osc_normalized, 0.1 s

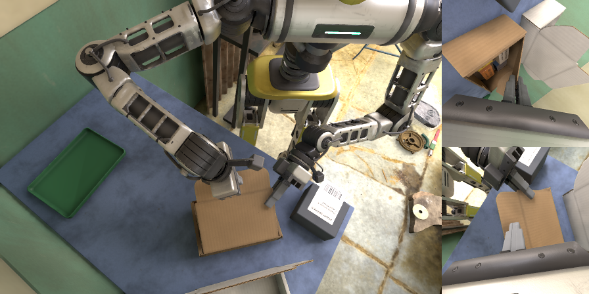R 350 -199 199, -8 41 -91, 98 18 0, 0. L 383 -110 128, 70 -58 -41, 56 10 82, 4. Base. Camera 552 -258 802, -44 3 -90, 0 100 3

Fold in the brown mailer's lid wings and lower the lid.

[0.004, -0.007, 0.000, 0.000, 0.000, -0.007, 1.00, 0.007, -0.010, -0.003, 0.000, 0.000, 0.000, 1.00, -0.007, 0.000, 0.010]
